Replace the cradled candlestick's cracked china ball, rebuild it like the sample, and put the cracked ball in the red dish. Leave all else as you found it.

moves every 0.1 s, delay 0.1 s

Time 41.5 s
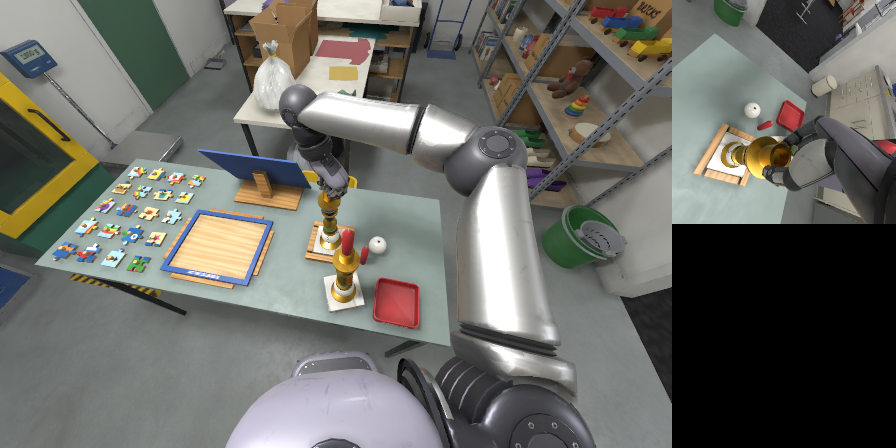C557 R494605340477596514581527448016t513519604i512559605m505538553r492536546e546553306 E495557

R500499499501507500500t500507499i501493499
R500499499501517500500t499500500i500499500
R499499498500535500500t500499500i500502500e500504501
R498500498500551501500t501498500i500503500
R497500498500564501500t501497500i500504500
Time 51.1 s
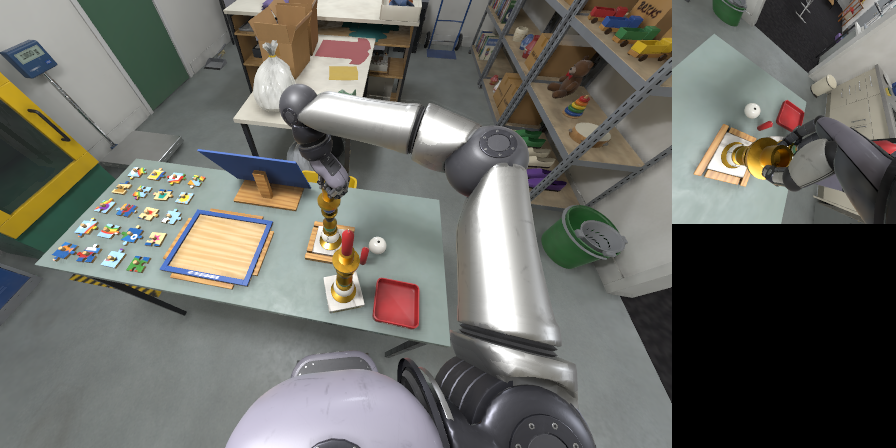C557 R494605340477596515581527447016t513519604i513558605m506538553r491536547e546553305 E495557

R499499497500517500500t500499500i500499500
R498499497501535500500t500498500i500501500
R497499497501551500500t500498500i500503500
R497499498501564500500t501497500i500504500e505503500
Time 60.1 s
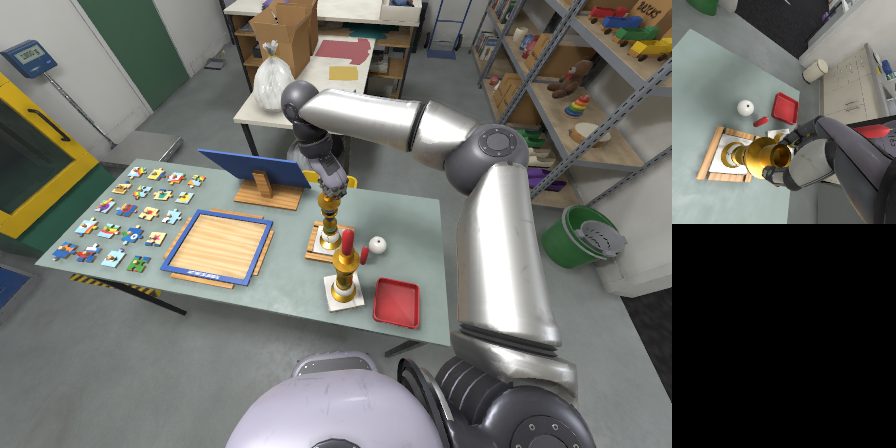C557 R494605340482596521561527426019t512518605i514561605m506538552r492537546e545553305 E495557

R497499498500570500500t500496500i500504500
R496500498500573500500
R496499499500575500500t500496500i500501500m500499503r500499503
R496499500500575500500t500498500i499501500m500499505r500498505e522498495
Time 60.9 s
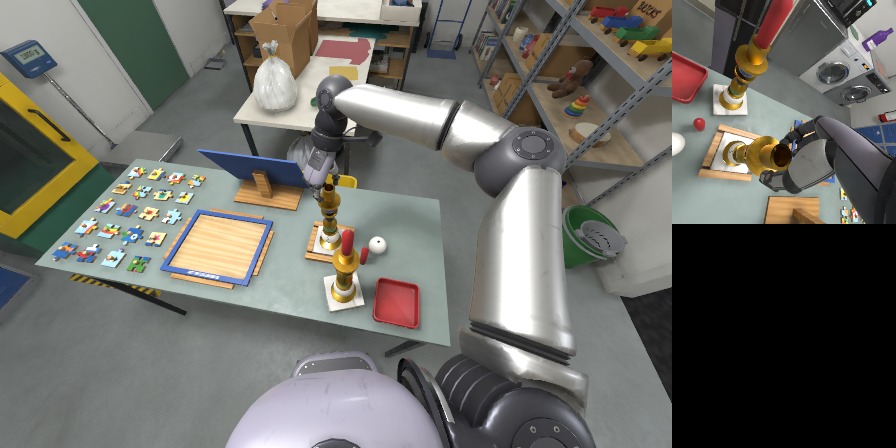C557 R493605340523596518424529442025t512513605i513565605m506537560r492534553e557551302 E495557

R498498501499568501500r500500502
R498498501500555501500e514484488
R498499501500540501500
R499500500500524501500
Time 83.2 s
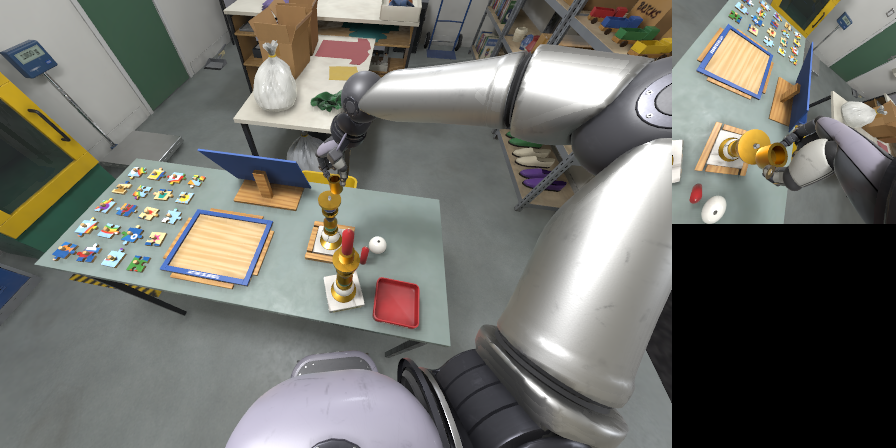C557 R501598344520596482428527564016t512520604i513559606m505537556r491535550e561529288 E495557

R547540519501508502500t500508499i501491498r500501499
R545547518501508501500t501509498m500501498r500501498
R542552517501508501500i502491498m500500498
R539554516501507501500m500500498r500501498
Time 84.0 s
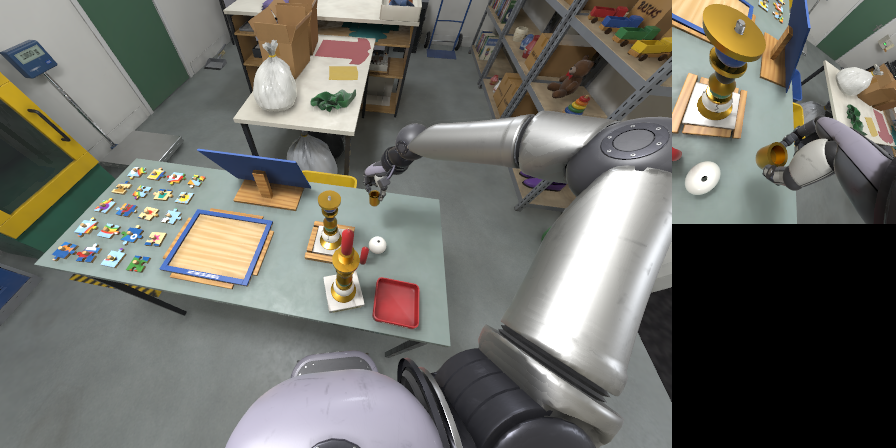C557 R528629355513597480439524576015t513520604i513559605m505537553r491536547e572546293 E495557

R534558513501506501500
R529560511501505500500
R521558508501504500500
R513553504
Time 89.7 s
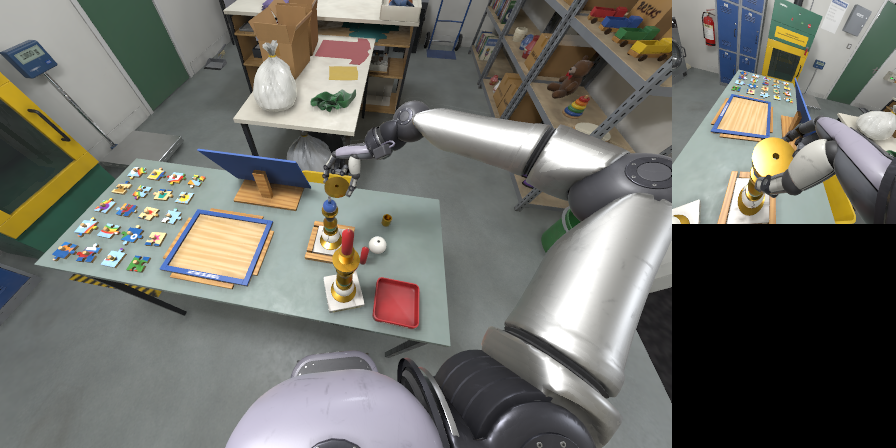C557 R503601342469587461421500562036t512505605i513570605m505537555r491534549e581552289 E495557

R557532504500513500500m500501498r500501499
R554544503500518500500
R551551502500520500500
R549554501500521499500
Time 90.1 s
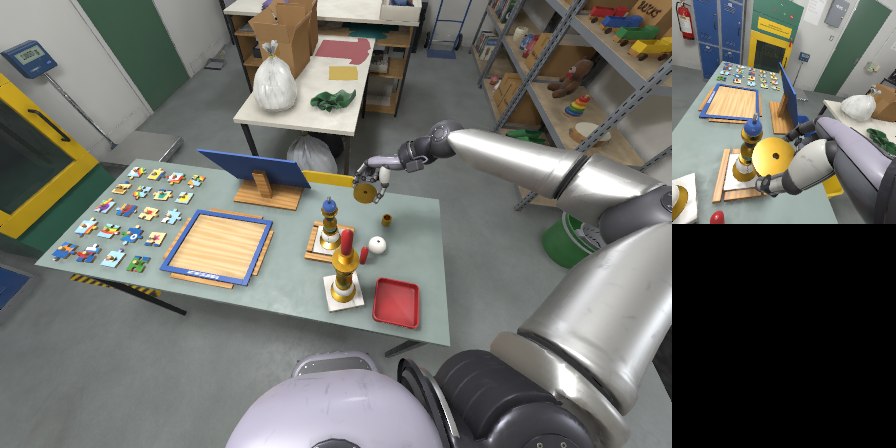C557 R520613343463586466433500574036t512505605i513570605m505538553r491535548e590558281 E495557

R549555501500522499500
R549555501500522499500e519524477
R549555502500522500500e516526480
R549556502500522500500
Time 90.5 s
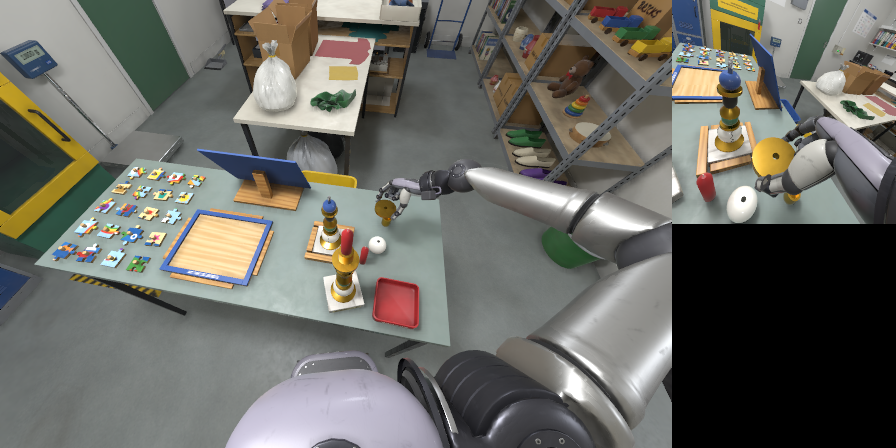C557 R536631344456586476452500588036t513505605i513570605m505538553r491535548e597565274 E495557

R548555502500523500500
R546557501500521499500
R540560501500519499500
R531560501500515499500
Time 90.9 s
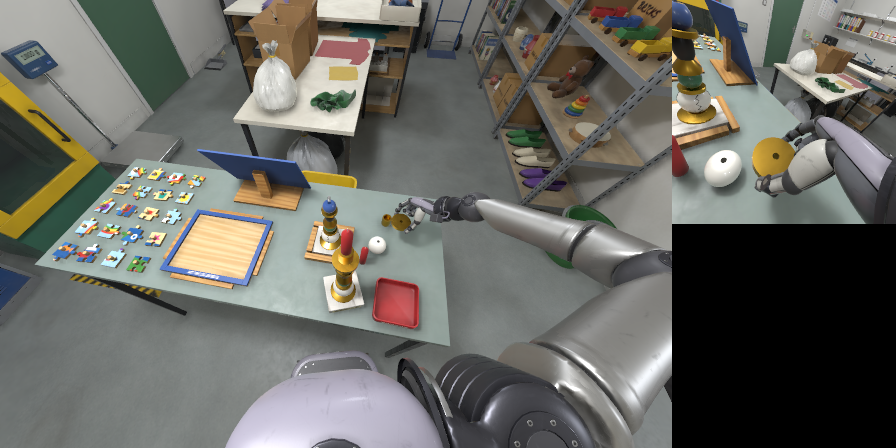C557 R550649346451586486474500596036t513505605i513570605m505538553r491535548e599573270 E495557

R520557500
R511546500500505499500
R504532499
R501519499
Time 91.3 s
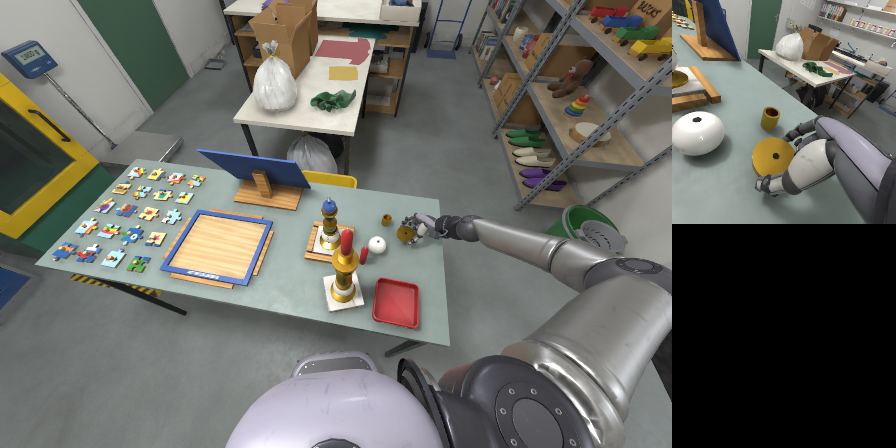C557 R555665346451586490482501598036t513505605i513570605m505538553r491535548e597581272 E495557

hold
hold
hold
hold
hold
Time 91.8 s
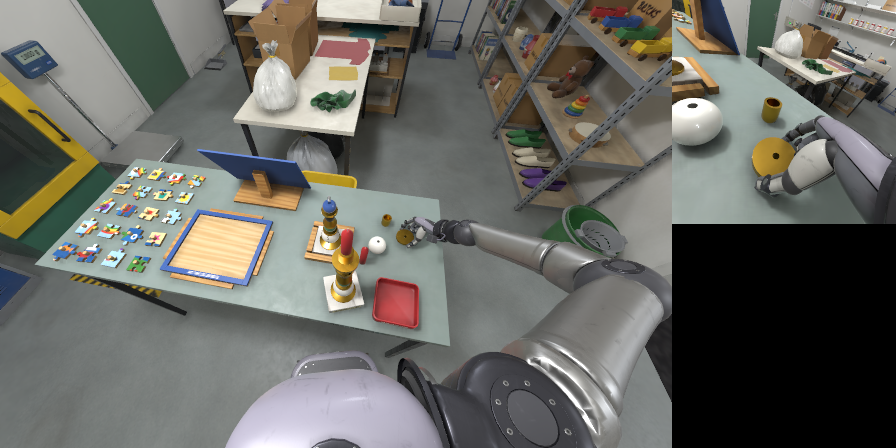C557 R556668346451587491482500598036t513505605i513570605m505538553r491535548e597583273 E495557

hold
Rt500506500i500494500
R499500500500499500500t500499500i500499500
R499499500500498500500t500498500i500502500
R499499500500497500500t500497500i500503500
R499499500500496500500t500497500i500504500
R499498500t500494500i500508500m500499502r500499502
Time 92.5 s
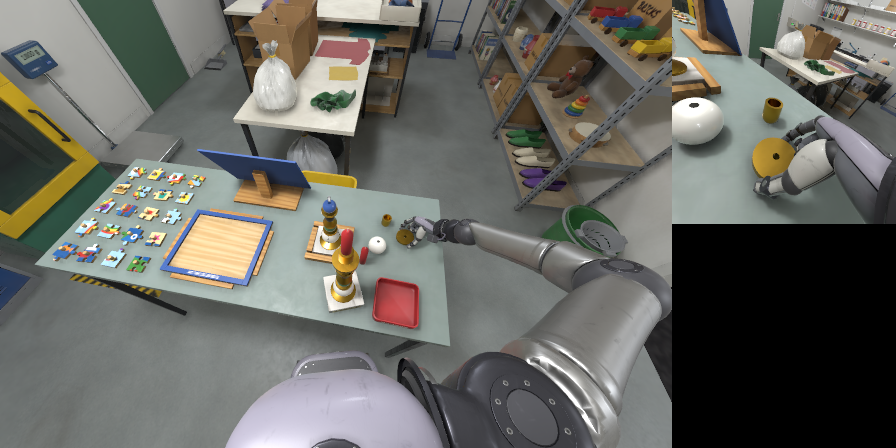C557 R556668346451587489479500598041t513502605i512573605m505538553r491535548e597583273 E495557

R500493500t500496500m500499506r500499504
R501486500501501500500t500498500m500498506r500498505
R500473500m500499506r500499505
R494462501500500500500m500500504r500500504
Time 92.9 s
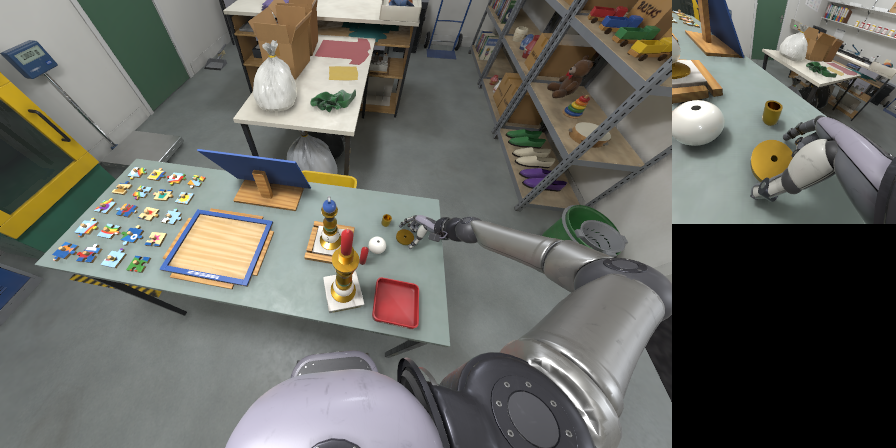C557 R556664346451587489479500598047t513498605i512580605m505536559r491533553e598581272 E495557

R479456501500494500500m500501503
R464456501500488500500m500501502
R451457502500483500500
R445457502500481500500e490482517
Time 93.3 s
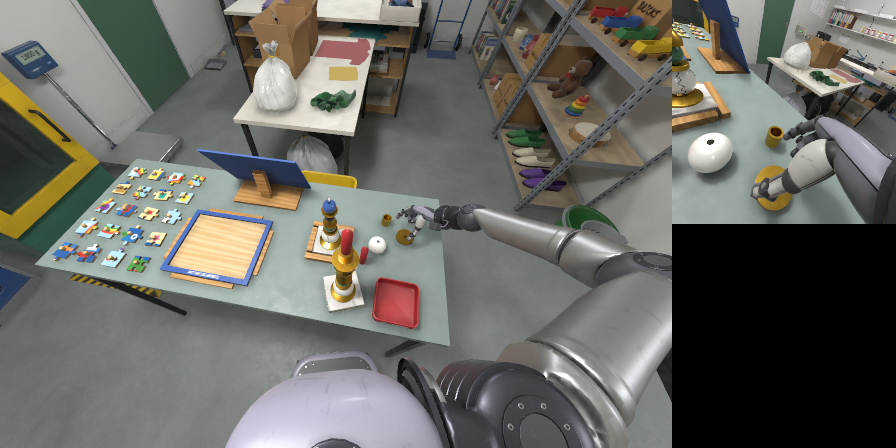C557 R547651347452586485469500595048t513498605i512580605m505537562r491534555e598573273 E495557

R443458502500480499500
R443458502500479499500
R442458502500479500500
R442457502499479500500
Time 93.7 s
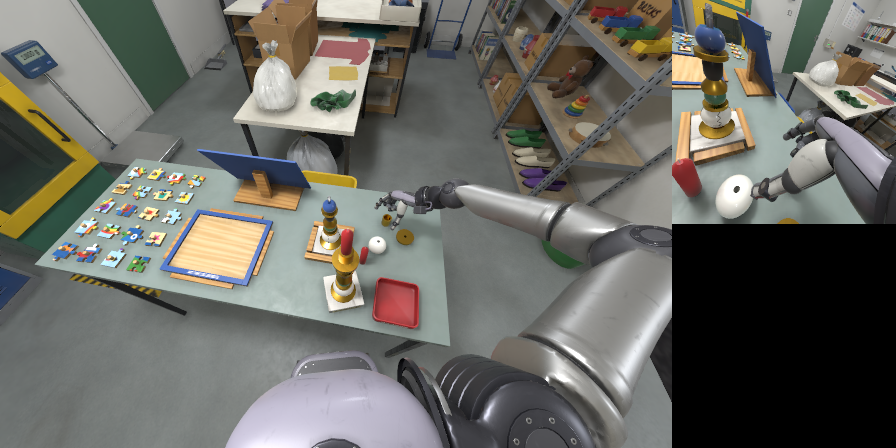C557 R529637347457587475449500586048t513498605i512580605m505537562r491534555e592567281 E495557

R441457501500479500500
R441458501500479500500
R442459500500479500500
R443462498500480500500
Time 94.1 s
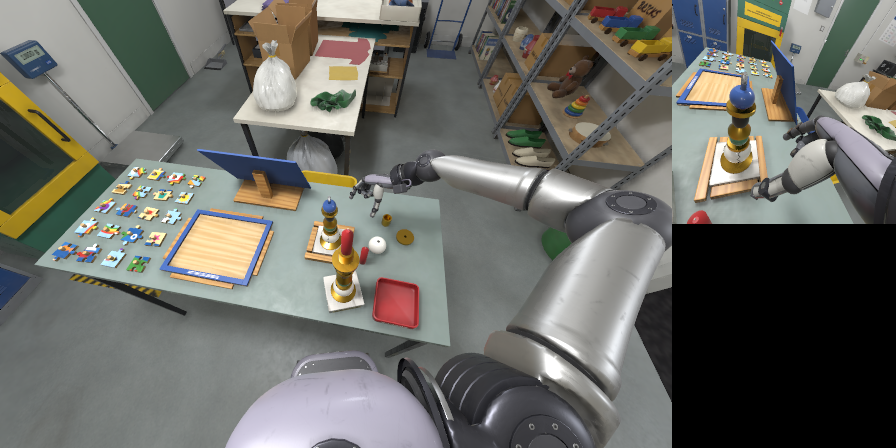C557 R511624348465587465430500572048t513498605i512580605m505537562r491534555e583562290 E495557

R449474491500484500500
R457487483500489500500e482494512
R468497479e491498506
R478502480
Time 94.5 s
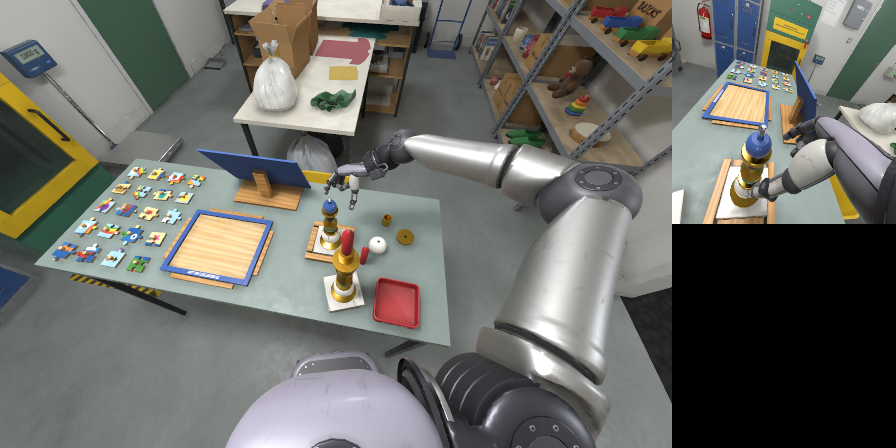C557 R497618344470587460420501561048t513498605i512580605m505537562r491534555e576559295 E495557

R487502487
hold
R497500497
hold
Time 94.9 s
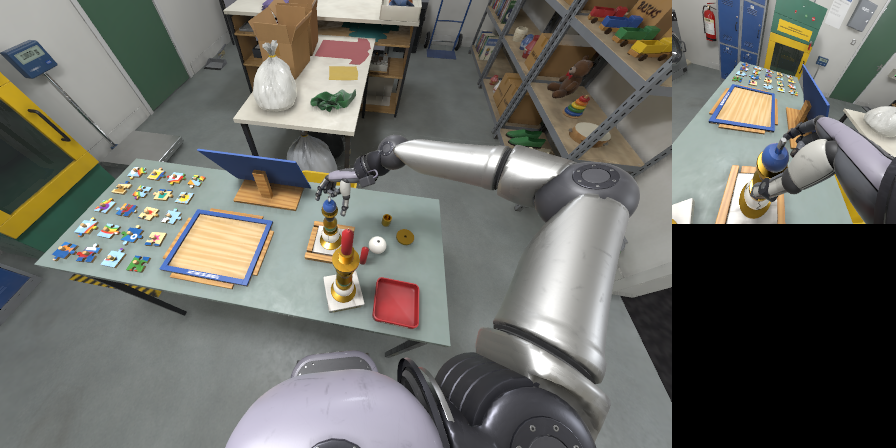C557 R494619341470587460420500560048t513498605i512580605m505537562r491534555e576558295 E495557

hold
Rt500502500i500497500
Rt500510500i500489500
Ri500489500
Rt500509500i500490500
Rt500508500i500489500
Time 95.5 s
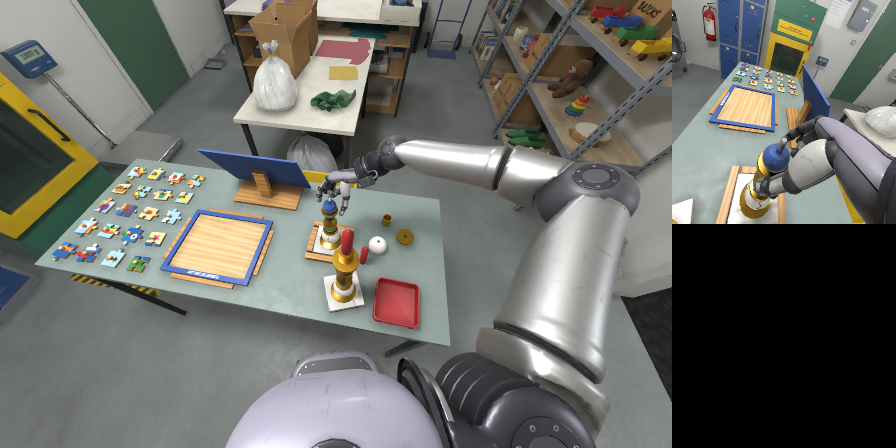C557 R494619341470587460420500560034t513506605i512570606m505537562r491534555e576558295 E495557

Rt500508500i500488500
Rt500507500i500489500
Rt500509500i500496500
Ri500496499
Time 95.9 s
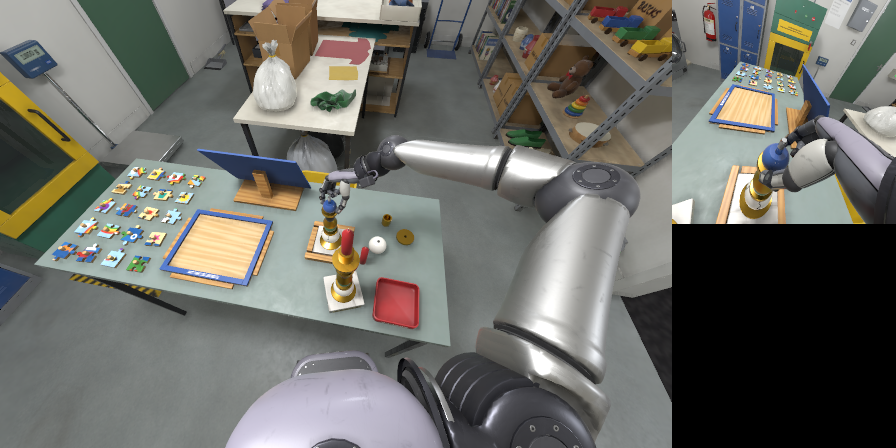C557 R494619341470587460420500560021t513515605i512561606m505537562r491534555e576558295 E495557

Rt500502499i501493498m500500499
Rt500502499i501490498m500500497r500500498
R499495499
R499488499i501492498m500500497r500500498
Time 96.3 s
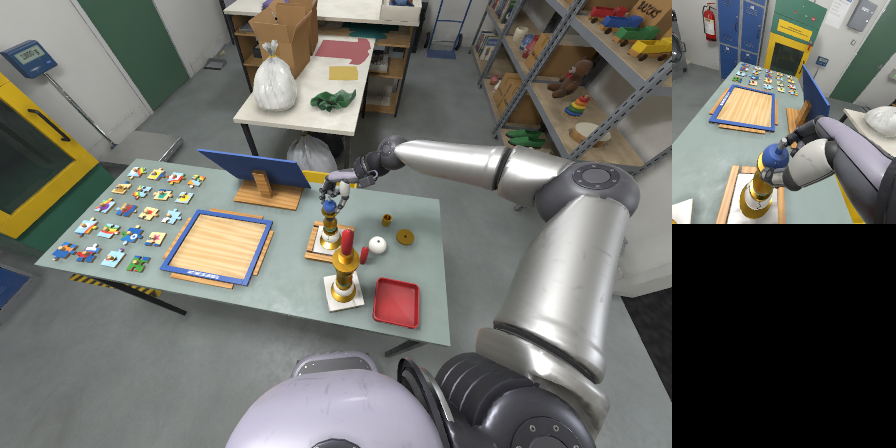C557 R494619341470587460420500560020t512515605i512560605m505537560r491534554e576558295 E495557

R500474498i501493499m500500497r500500498
R500461498t500504499r500500498
R500452498t501504499m500500498r500500498
R502450497r500501498
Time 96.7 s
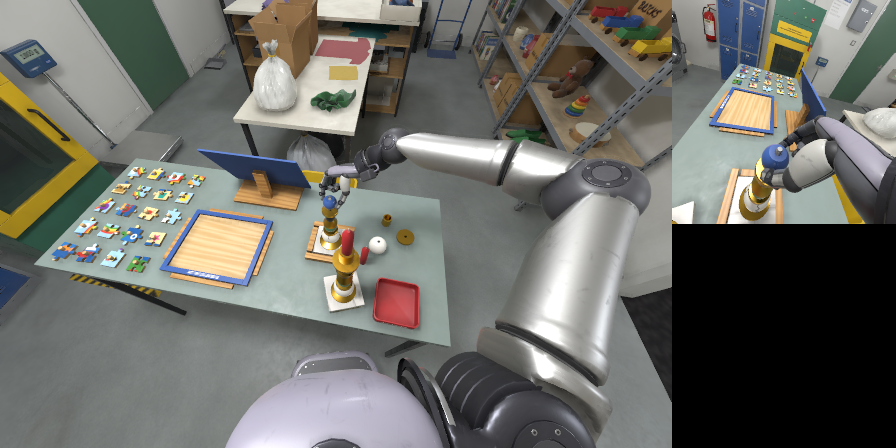C557 R494611341470587460420500560020t512515604i512560606m506537557r491534552e576554293 E495557

R513461493m500500499
R528475488
R543494482500502500500r500500499
R552509479500504500500
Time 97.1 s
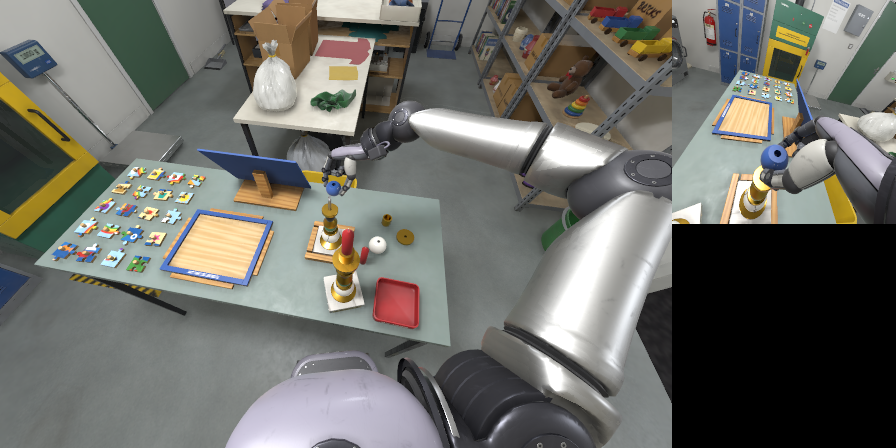C557 R500600339470587460420500560021t513514604i512558606m506537556r491535550e582550287 E495557

R553527478500507500500
R550540479500511500500e539528461
R546549480500513500500
R544553480499514500500
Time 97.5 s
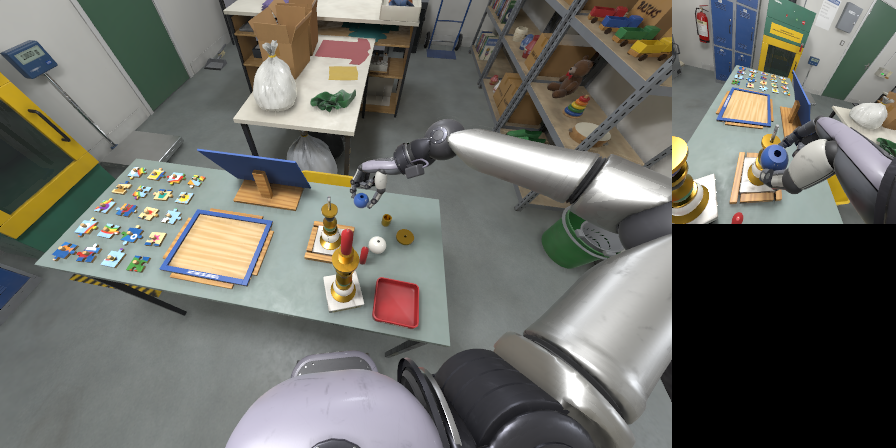C557 R516608333466587463426500567021t513514604i512558606m506537556r491535549e595558275 E495557

R543554481500515500500
R542555481500515500500
R542555481500515500500
R542555481500515500500
